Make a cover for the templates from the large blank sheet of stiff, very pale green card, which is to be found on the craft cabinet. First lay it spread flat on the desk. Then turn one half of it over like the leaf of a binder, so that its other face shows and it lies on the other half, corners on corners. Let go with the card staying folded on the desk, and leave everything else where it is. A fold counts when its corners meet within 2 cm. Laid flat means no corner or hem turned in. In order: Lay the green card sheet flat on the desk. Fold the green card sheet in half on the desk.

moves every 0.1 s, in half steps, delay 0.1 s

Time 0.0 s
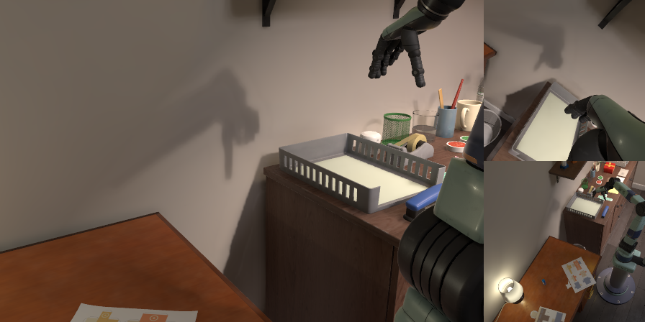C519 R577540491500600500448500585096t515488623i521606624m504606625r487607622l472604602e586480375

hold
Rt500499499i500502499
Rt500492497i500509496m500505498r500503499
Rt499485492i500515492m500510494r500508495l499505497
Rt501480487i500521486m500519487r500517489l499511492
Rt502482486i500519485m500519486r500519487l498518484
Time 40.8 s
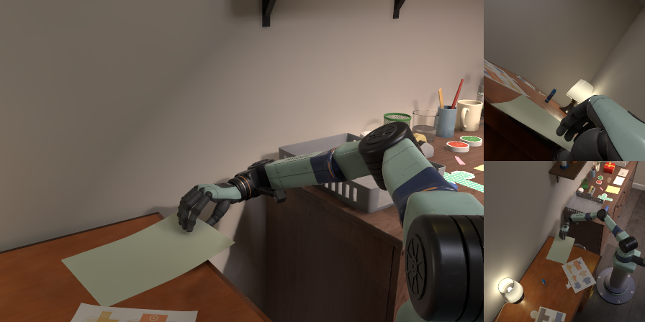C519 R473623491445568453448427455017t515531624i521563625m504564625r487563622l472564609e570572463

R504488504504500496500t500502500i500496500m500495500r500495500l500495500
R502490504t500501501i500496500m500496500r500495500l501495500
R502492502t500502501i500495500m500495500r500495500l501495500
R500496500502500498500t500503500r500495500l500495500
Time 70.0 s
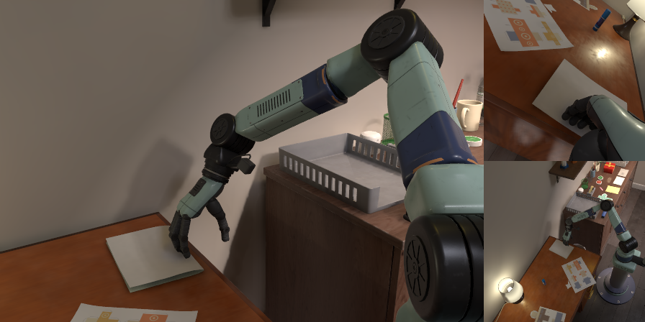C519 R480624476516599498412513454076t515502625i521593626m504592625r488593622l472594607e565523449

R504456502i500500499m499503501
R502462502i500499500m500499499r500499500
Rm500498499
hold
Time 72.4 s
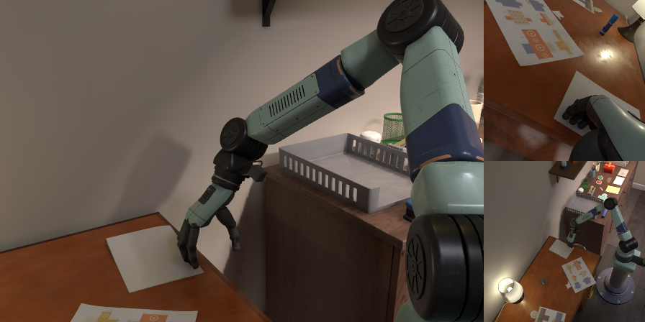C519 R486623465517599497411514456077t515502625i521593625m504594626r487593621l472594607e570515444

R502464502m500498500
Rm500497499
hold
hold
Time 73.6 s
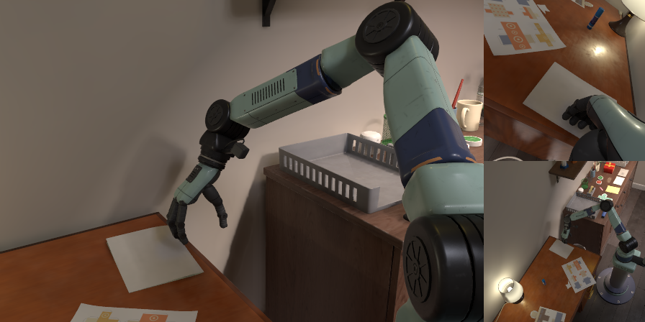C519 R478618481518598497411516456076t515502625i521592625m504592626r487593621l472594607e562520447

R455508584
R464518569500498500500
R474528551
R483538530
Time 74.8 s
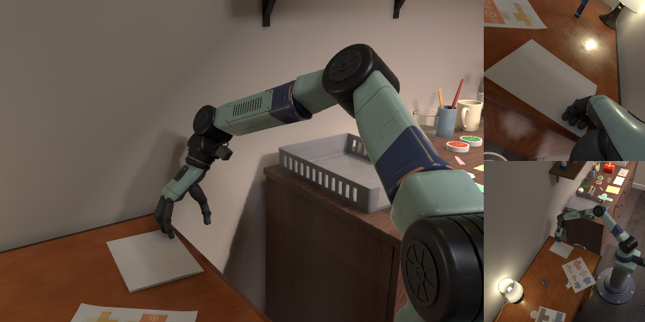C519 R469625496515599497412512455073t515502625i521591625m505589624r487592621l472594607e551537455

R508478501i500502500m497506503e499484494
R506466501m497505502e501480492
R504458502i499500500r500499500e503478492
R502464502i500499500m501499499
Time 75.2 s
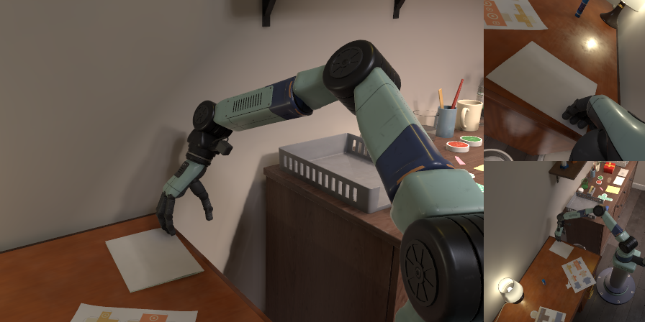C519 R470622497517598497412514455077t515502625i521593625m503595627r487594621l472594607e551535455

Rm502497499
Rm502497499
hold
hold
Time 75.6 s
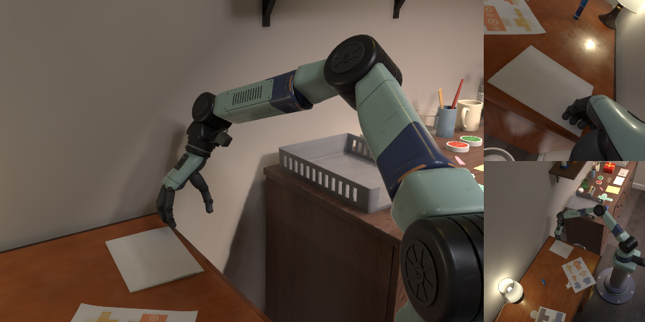C519 R470618497518598498412515456076t515502625i521592625m504593626r487593621l472594607e551533454

R521472475500500504500t500499500i500501500m500501500r500501500
R545446451501500508500t500498500i500502500m500502500r500502500l500501499
R566420428501498512500
R571412419502498514500t500498500i500502500m500502500r500502500l500502499
R573412417502498514500
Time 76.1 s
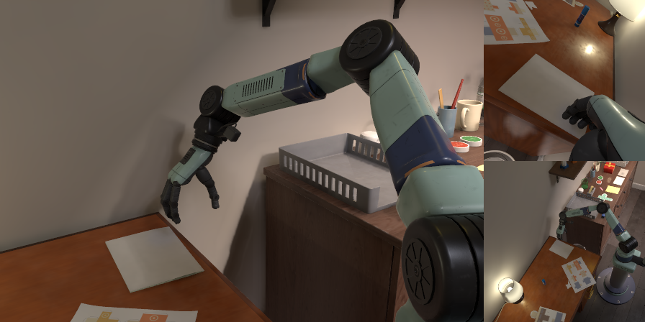C519 R475612491515599498411513455079t515500625i521594625m504594626r487594621l473593608e559525450

R573412417502498514500t500498500i500502500m500502500r500502500l499505498
R573412417501498512500
R573412417499498512500t500498500i500502500m500502500r500502500
R573412417499498512500e590430407
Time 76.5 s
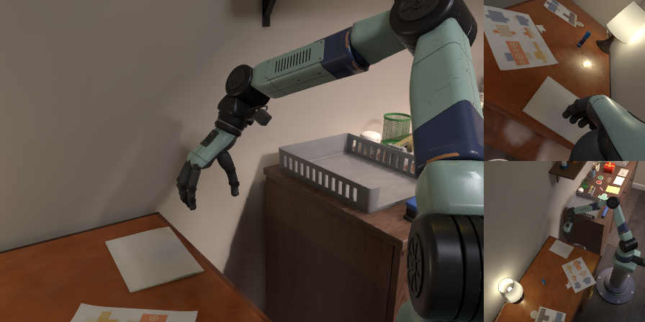C519 R486598478508600500411507455083t515498625i521596625m504596626r487596621l472596607e575510439

R570418422499498512500
R550440442
R528466467
R509488487498500502500
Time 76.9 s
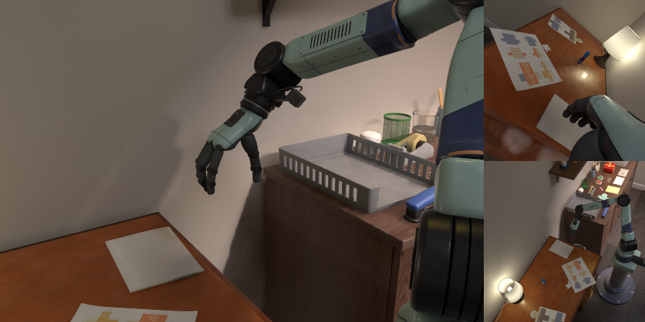C519 R497584466501600501411501454085t515497625i521597625m504597626r487597622l472597606e588499425

hold
R500500500
hold
hold
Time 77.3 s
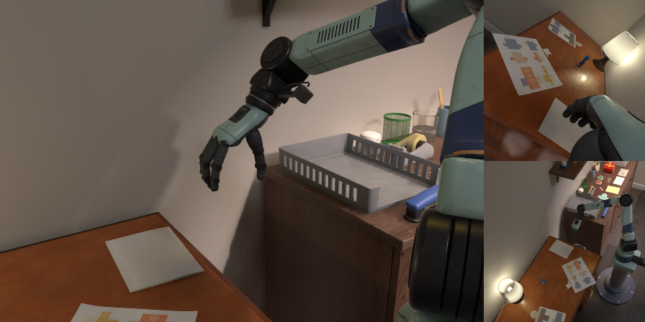C519 R498583464500600500411500454085t515497625i521597625m504597626r487597622l472597606e589498423

hold
hold
hold
hold
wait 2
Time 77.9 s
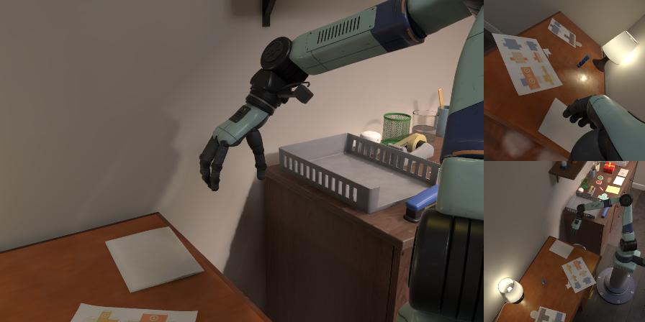C519 R498583464500600500411500454085t515497625i521597625m504597626r487597622l472597606e589498423

hold
hold
hold
hold
hold
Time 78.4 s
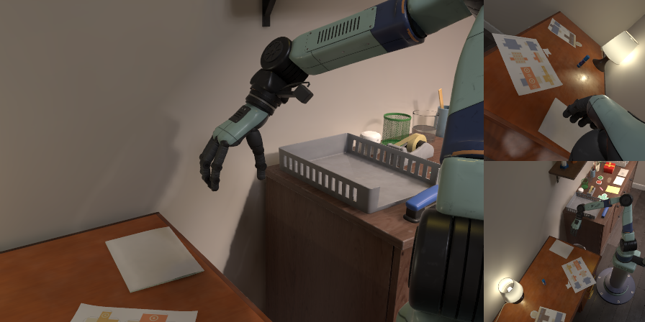C519 R498583464500600500411500454085t515497625i521597625m504597626r487597622l472597606e589498423

done
